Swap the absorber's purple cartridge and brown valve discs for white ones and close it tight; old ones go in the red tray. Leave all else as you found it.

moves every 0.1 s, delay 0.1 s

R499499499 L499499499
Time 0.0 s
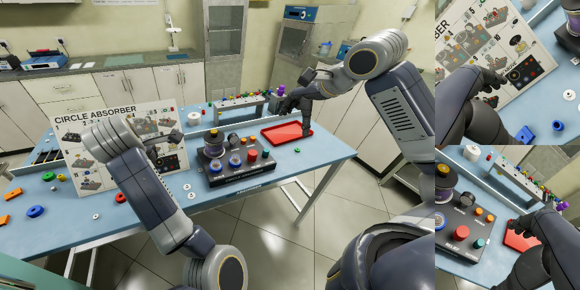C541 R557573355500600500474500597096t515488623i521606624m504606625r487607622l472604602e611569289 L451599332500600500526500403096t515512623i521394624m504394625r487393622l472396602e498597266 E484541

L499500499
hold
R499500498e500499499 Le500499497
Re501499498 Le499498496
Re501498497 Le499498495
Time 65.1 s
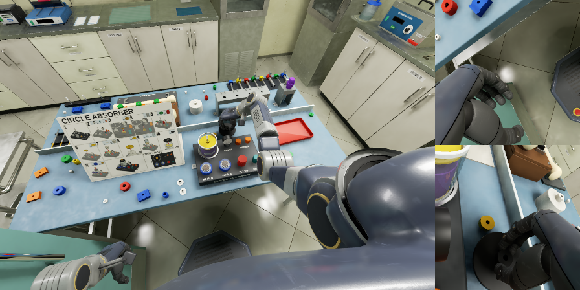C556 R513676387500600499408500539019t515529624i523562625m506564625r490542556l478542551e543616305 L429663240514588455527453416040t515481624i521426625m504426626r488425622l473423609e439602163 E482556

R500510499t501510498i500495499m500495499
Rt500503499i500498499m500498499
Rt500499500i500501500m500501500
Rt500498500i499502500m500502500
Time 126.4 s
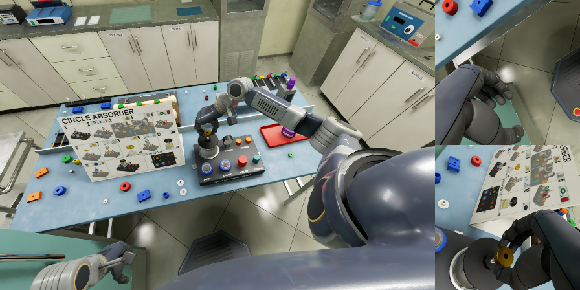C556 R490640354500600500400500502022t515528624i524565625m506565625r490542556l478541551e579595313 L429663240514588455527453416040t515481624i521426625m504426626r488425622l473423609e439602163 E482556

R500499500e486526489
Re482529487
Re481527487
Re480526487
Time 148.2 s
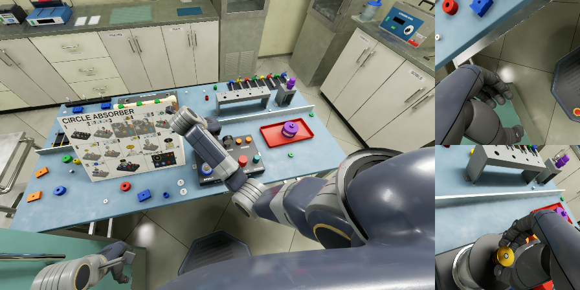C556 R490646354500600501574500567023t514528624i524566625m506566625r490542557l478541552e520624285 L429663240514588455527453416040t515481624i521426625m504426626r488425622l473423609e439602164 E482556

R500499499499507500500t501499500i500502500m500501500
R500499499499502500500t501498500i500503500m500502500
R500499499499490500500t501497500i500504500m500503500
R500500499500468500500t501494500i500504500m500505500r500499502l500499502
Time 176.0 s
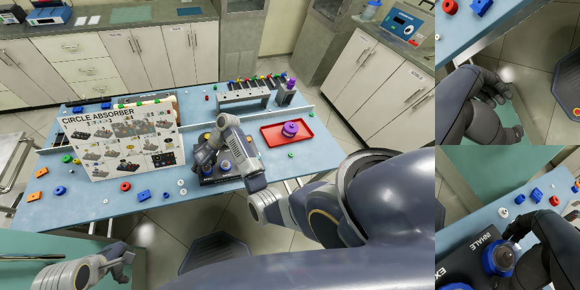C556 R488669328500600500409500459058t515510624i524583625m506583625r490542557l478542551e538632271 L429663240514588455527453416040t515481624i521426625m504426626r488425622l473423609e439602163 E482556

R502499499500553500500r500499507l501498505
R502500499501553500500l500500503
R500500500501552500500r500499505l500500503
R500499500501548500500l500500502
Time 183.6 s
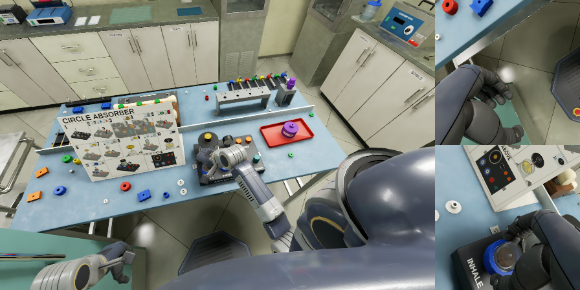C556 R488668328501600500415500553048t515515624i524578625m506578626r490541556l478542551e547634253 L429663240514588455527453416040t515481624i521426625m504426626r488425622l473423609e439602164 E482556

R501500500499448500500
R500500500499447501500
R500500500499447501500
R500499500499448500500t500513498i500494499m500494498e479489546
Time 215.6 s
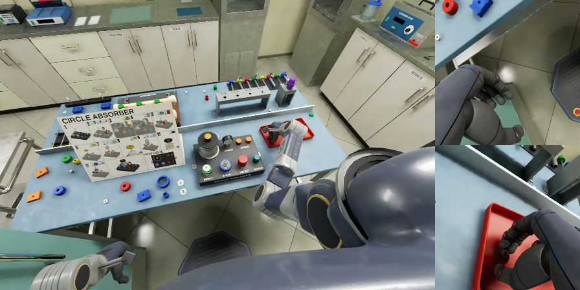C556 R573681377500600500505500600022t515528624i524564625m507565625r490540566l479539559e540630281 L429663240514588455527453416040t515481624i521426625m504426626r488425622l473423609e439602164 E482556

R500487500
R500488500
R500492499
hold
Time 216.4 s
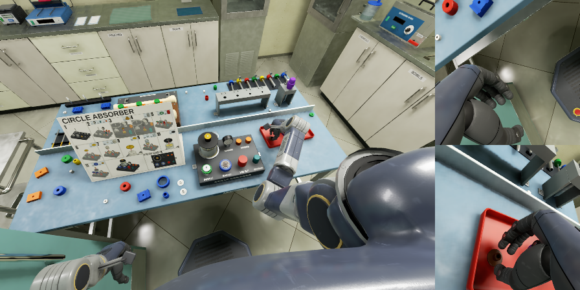C556 R572675376500600500505500600021t515528624i524564626m506564625r490540566l479539559e540630281 L429663240514588455527453416040t515481624i521426625m504426626r488425622l473423609e439602163 E482556

R483473490500501500500
R473470485500502500500
R465470481500503500500
R461473478500504500500
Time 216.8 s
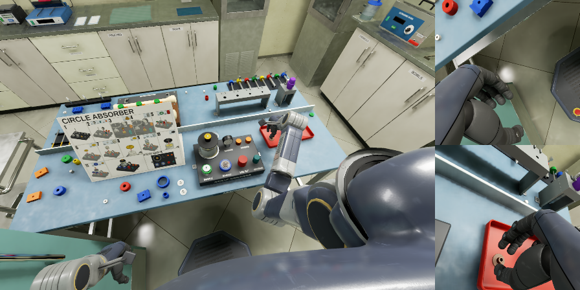C556 R562663371500600500507500600021t515528624i524564626m506564625r490540566l479539559e538632274 L429663240514588455527453416040t515481624i521426625m504426626r488425622l473423609e439602163 E482556

R458476477500504501500
R457479476500503501500
R456481476499503500500
R456483476499503500500
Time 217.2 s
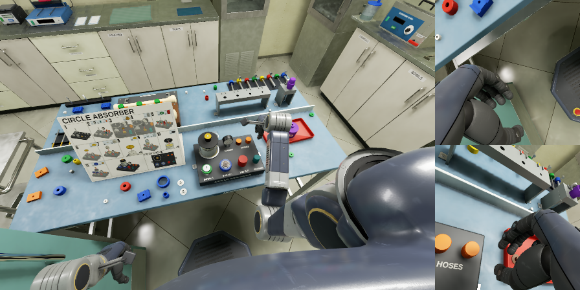C556 R543653361500600500513500599021t515528624i524564626m506564625r490540566l479539559e539634264 L429663240514588455527453416040t515481624i521426625m504426626r488425622l473423609e439602164 E482556

R455485476500504500500m501501500
R454487476500504501500
R454489475499503501500
R454491475499503500500
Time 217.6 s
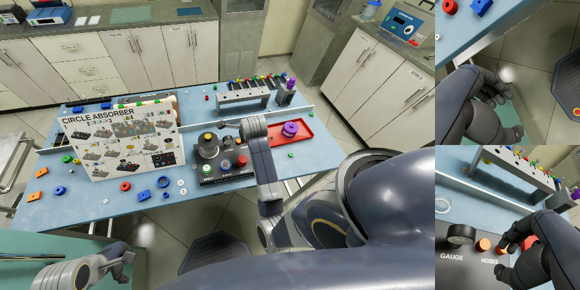C556 R522647351500600500518500598022t515528624i524564626m507565625r490540566l479539559e540634260 L429663240514588455527453416040t515481624i521426625m504426626r488425622l473423609e439602164 E482556

R454492475500504500500
R454494475500504501500
R454496475499503501500
R453498475499503500500
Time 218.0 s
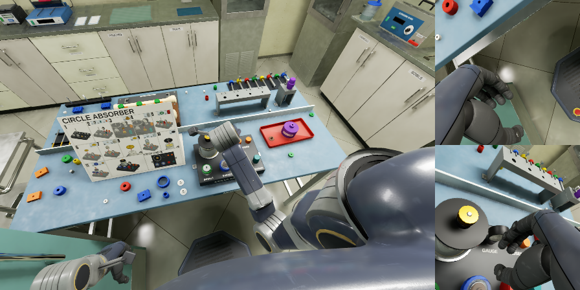C556 R502645340500600500523500597022t515528624i524564626m507565625r490540566l479539559e538634262 L429663240514588455527453416040t515481624i521426625m504426626r488425622l473423609e439602164 E482556

R453501475500504500500
R454504475500504500500
R455508475499503500500
R455512476499503500500
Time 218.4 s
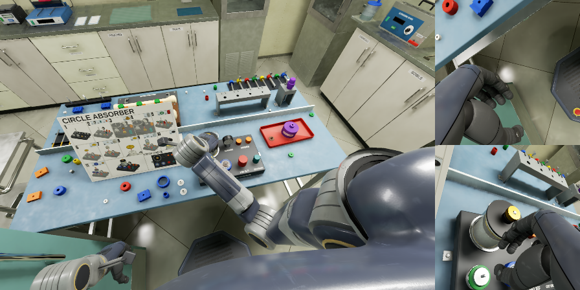C556 R481647330500600500529500596022t515528624i524564626m507565625r490540566l479539559e531632265 L429663240514588455527453416040t515481624i521426625m504426626r488425622l473423609e439602164 E482556

R457518477500503501500e480495500
R460524478500504501500
R466532481500504501500
R473537484500503500500
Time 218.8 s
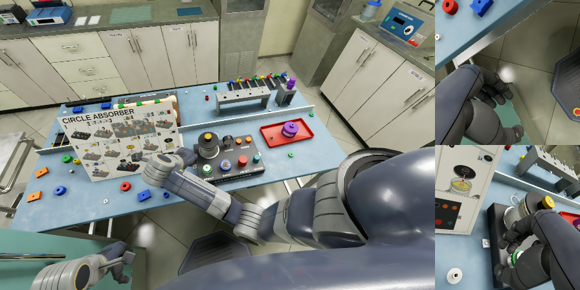C556 R464657321500600500534500594022t515528624i524564626m507565625r490540566l479539559e523630266 L429663240514588455527453416040t515481624i521426625m504426626r488425622l473423609e439602164 E482556

R482537489500502500500
R491533494500502501500
R497525497499502501500
R500517499
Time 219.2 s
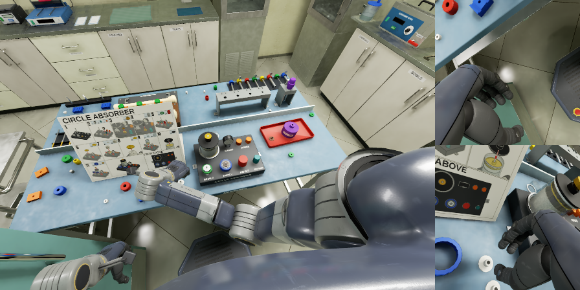C556 R458672318501600500537500593022t515528624i524564626m507565625r490540566l479539559e521630265 L429663240514588455527453416040t515481624i521426625m504426626r488425622l473423609e439602164 E482556

R501508500
hold
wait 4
R502500500
hold
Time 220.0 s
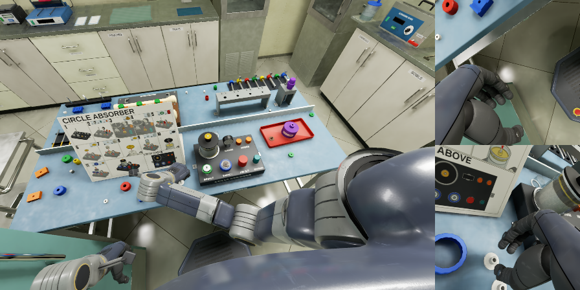C556 R458674318500600500538500593022t515528624i524564626m507565625r490540566l479539559e521630265 L429663240514588455527453416040t515481624i521426625m504426626r488425622l473423609e439602164 E482556

hold
hold
R501505499
R501511499
R501515499
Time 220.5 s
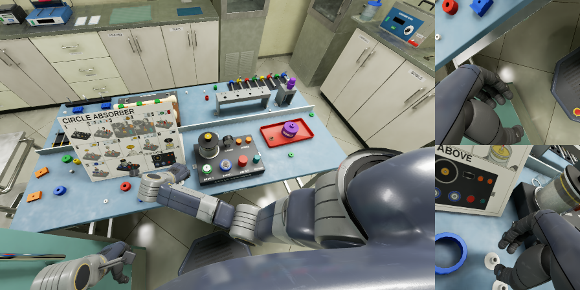C556 R458677318500600499538500593022t515528624i524564626m507565625r490540566l479539559e521630265 L429663240514588455527453416040t515481624i521426625m504426626r488425622l473423609e439602164 E482556

R501514500
R502511500
R501507499t500504500i500494499m500496500
R501503499i500493499m500495500
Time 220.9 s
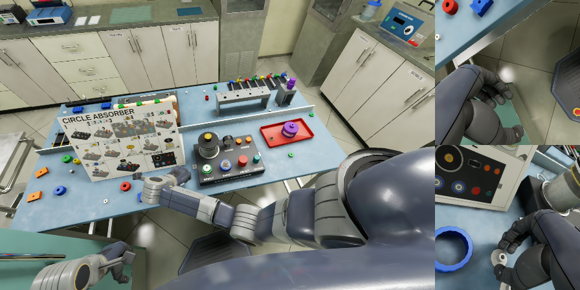C556 R458682318500600499538500593020t515529624i524563626m507564625r490540566l479539559e522630265 L429663240514588455527453416040t515481624i521426625m504426626r488425622l473423609e439602164 E482556

R501501500501501501500t500504500m500495500
Rt500504500i500495500m500495500
R501500499500500500500m500495500
Rt500504500i500496500m500495500
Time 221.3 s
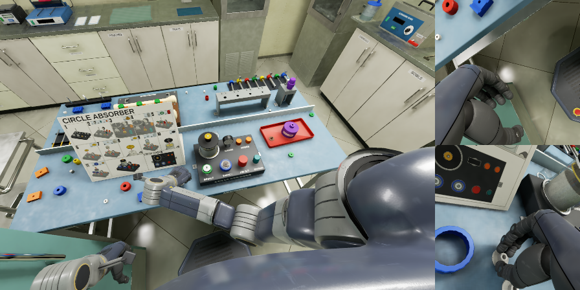C556 R458682318500600500538500592008t515534624i524556625m507558625r490540566l479539559e522630265 L429663240514588455527453416040t515481624i521426625m504426626r488425622l473423609e439602164 E482556

Rt500499500i500495500m500495500
Rt500502499i500499499m499499499
Rt501507498i499499499m499499499r500500498l500500499
Rr500500497l501500497
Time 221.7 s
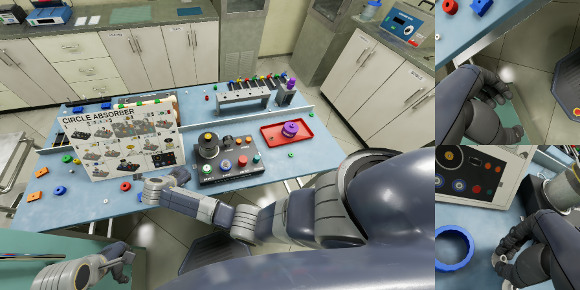C556 R458682318500600500538500592006t515534624i524554625m506555625r490540566l479539559e522630265 L429663240514588455527453416040t515481624i521426625m504426626r488425622l473423609e439602164 E482556

Rm500498499r500500497
R501499500i499497499r500500497l501500497
R501494500t500505499r500500497
R502487500l500501498
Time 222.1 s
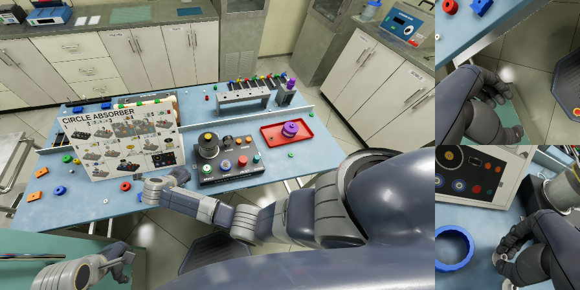C556 R458681318500600500538500592005t515535624i523555625m506556625r490540562l479539555e522630265 L429663240514588455527453416040t515481624i521426625m504426626r488425622l473423609e439602164 E482556

R504481500500498500500
R507479501500494500500r500501498l500501499
R510480503500490500500
R513481504500486500500
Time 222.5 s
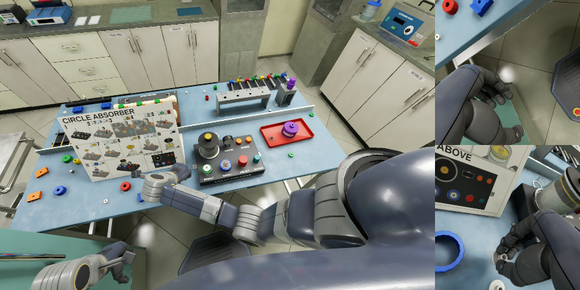C556 R460673319500600500530500595005t515535624i523554625m506556625r490541559l479541554e525631264 L429663240514588455527453416040t515481624i521426625m504426626r488425622l473423609e439602164 E482556

R515483504500484500500
R517485505500484500500
R518486505500483500500
R518487505500483500500
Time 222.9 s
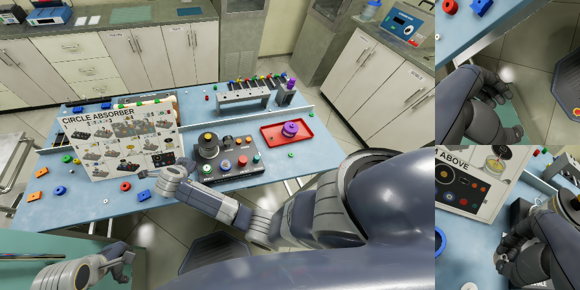C556 R467666321500600500506500600005t515535624i523554625m506556625r490541559l479541554e535633262 L429663240514588455527453416040t515481624i521426625m504426626r488425622l473423609e439602164 E482556

R518488505500484500500
R519488506500484500500
R520489506500483500500
R520490506500483500500
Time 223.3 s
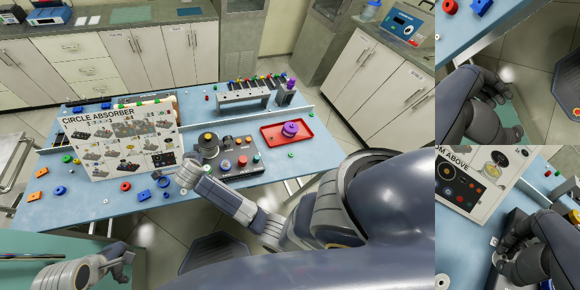C556 R475661323500600499481501598005t515535624i523554625m506556625r490541559l479541554e543634258 L429663240514588455527453416040t515481624i521426625m504426626r488425622l473423609e439602164 E482556

R520491506500484501500
R521492507500484501500
R521494507501484500500
R520496506501484500500
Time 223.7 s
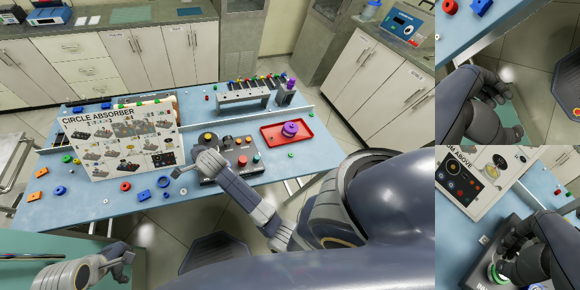C556 R483658326500600500458500591005t515535624i523554625m506556625r490541559l479541554e549634253 L429663240514588455527453416040t515481624i521426625m504426626r488425622l473423609e439602164 E482556

R516500504500488500500
R512504503500493500500
R506504502500496500500
hold
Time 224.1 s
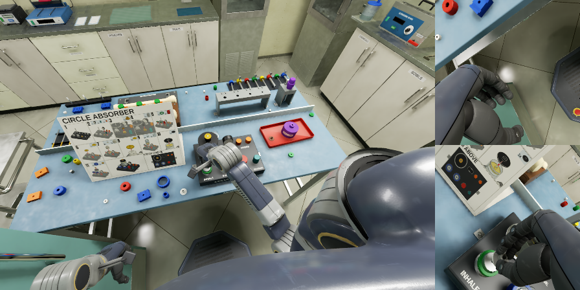C556 R488658328499600500446500584005t515535624i523554625m506556625r490541559l479541554e551634251 L429663240514588455527453416040t515481624i521426625m504426626r488425622l473423609e439602164 E482556

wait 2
R501499499
hold
R501502499
R500507499
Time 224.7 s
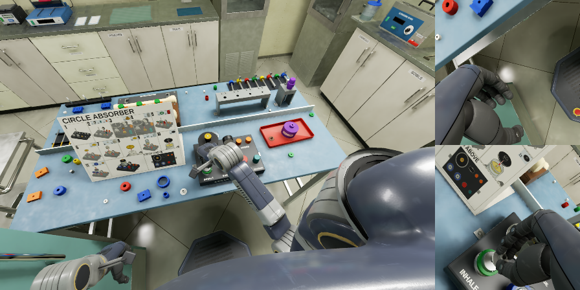C556 R488659328499600500446500584005t515535624i523554625m506556625r490541559l479541554e551634251 L429663240514588455527453416040t515481624i521426625m504426626r488425622l473423609e439602164 E482556

R499510500
R500510500
R500509499
R500509499
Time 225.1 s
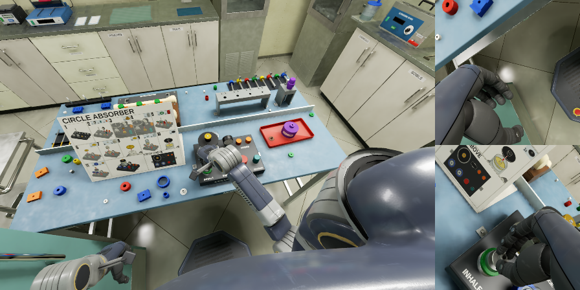C556 R488663328500600500446500584005t515535624i523554625m506556625r490541559l479541554e552634250 L429663240514588455527453416040t515481624i521426625m504426626r488425622l473423609e439602164 E482556

R501506499t499505498r500501500
hold
R501500500
hold
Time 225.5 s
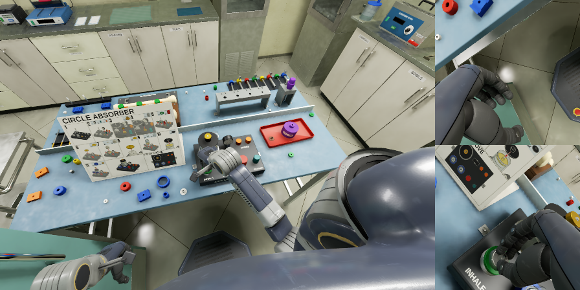C556 R488665328500600500446500584005t514535624i523554625m506556625r490542559l479541554e552634249 L429663240514588455527453416040t515481624i521426625m504426626r488425622l473423609e439602164 E482556

hold
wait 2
R500501499
hold
hold
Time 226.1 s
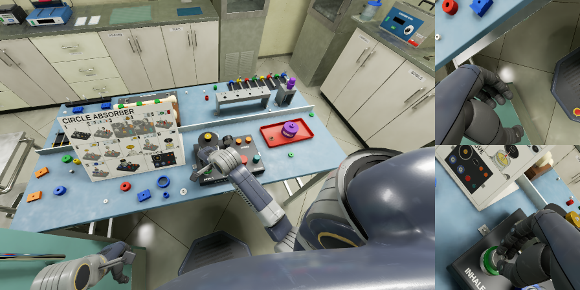C556 R488665328499600500446500584005t514535624i523554625m506556625r490542559l479541554e552634249 L429663240514588455527453416040t515481624i521426625m504426626r488425622l473423609e439602164 E482556

hold
Rt501503500i500499500m500499500
R501500500t501500500i500501500m500500501
R501500500500501499500t500499500i500502500m500502500
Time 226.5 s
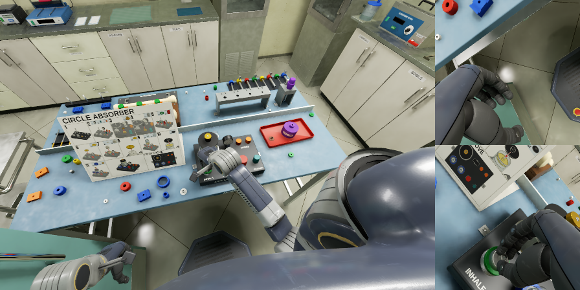C556 R488665328499600500446500584005t514535624i523554625m506556625r490542559l479541554e552634250 L429663240514588455527453416040t515481624i521426625m504426626r488425622l473423609e439602164 E482556

R500499500t500497500i500503500m500503500
R500492499t500496500i500504500m500505500
R501483500t500500499i500501500m500501500
R501470503t500493500i500510500m500508500r500499503l500499502
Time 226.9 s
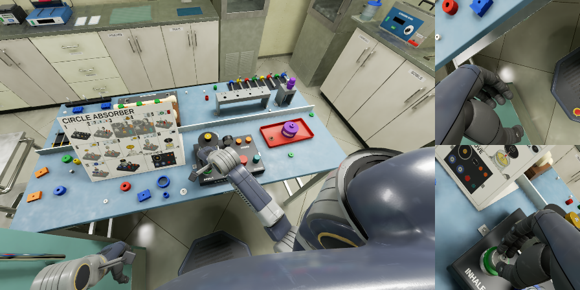C556 R488662328500600500447500585013t514531624i523558625m506560625r490542559l479541554e551634250 L429663240514588455527453416040t515481624i521426625m504426626r488425622l473423609e439602164 E482556

R502461508500498501500t501485500i500518500m500516500r500498503l500498503
R503458518500496500500t501487501r500498503
R504460529500494500500r500499503l501499502
R506467539500493500500
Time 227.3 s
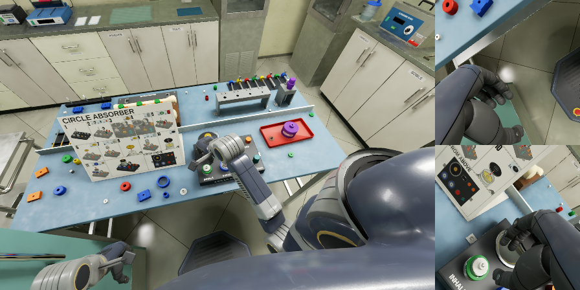C556 R489646334500600500443500582041t515519624i523574625m506575625r491540563l478539557e540634260 L429663240514588455527453416040t515481624i521426625m504426626r488425622l473423609e439602164 E482556

R508476546500492500500l500500502
R508487551500492500500r500500502e470487541
R509497552500492500500
R508508551500492500500r500501501l500501501
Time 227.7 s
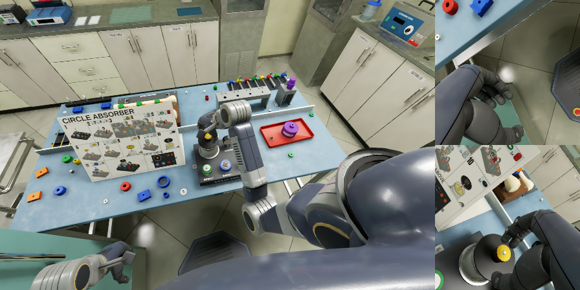C556 R492638354500600500434500575043t515518625i523576625m506576625r491539565l478538559e528629278 L429663240514588455527453416040t515481624i521426625m504426626r488425622l473423609e439602164 E482556

R508517549501492500500
R508527544501492500500
R507535538501493500500
R505543530501493500500
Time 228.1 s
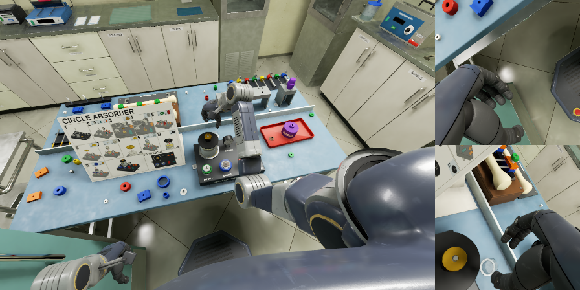C556 R495646375500600499425501566043t515518625i523576625m506576625r491540566l478539560e526623291 L429663240514588455527453416040t515481624i521426625m504426626r488425622l473423609e439602163 E482556

R504547521501493500500
R503545512501493500500
R502539506501493500500
R501529502501494500500
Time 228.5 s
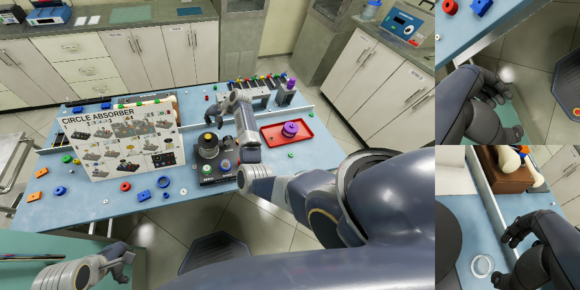C556 R496665383500600499418501557043t515518625i523576625m506576625r491540566l478539560e528621296 L429663240514588455527453416040t515481624i521426625m504426626r488425622l473423609e439602163 E482556

R500519500501496500500
R500509499
hold
hold
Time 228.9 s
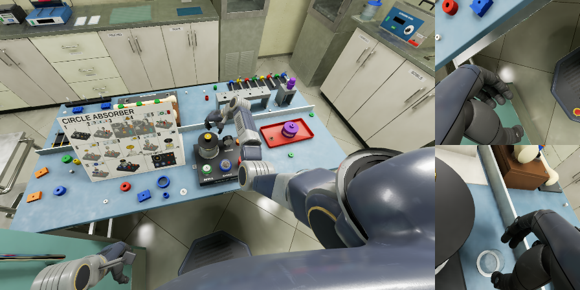C556 R497672384500600500415500553043t515518625i523576625m506576625r491540566l478539560e529620297 L429663240514588455527453416040t515481624i521426625m504426626r488425622l473423609e439602163 E482556

hold
hold
R501506499
R501512499
R500514499
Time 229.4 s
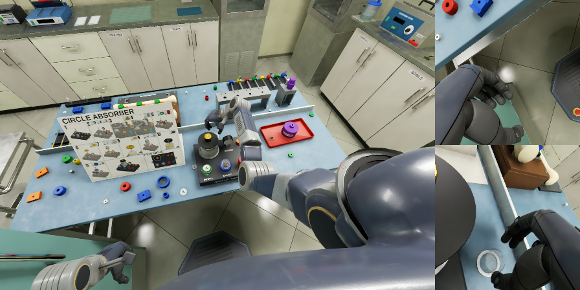C556 R497674384500600500415500553043t515518625i523576625m506576625r491540566l478539560e529620297 L429663240514588455527453416040t515481624i521426625m504426626r488425622l473423609e439602163 E482556

R500513499
R501511499
R501507499t500505500i500496500m500496500
R500503499t500506500m500495500
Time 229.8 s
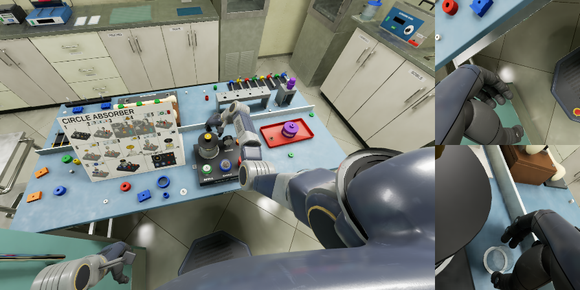C556 R497680384500600500415500553043t515518625i523576625m506576625r491540566l478539560e529620297 L429663240514588455527453416040t515481624i521426625m504426626r488425622l473423609e439602163 E482556

Rt500506500i500496500m500495500
Rt500501500i500496500m500495500
Rt500504499i500499500m500499499
Rt501509498i500498500m500497499r499500498l501500498
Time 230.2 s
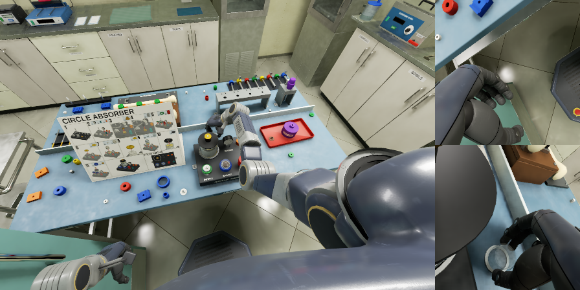C556 R496680384500600500415500553035t515521625i523571625m506571626r491540566l478539560e529620297 L429663240514588455527453416040t515481624i521426625m504426626r488425622l473423609e439602163 E482556

R501500499500501500500t501511498r499500497
Ri500496499m500495499r500500497l501500497
Ri499495499r500500497
Rr500500497l501500498
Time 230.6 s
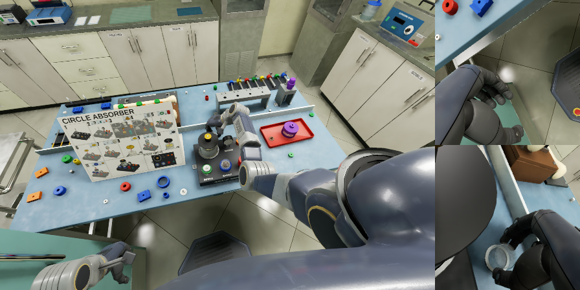C556 R497680384500600500416500554034t515523624i524572625m506571625r490540562l479539556e529620297 L429663240514588455527453416040t515481624i521426625m504426626r488425622l473423609e439602163 E482556

Rr500500497l500500498
R500498499
R500492499r500501497l500500498
R501483499
R501471498r500501497l500501498
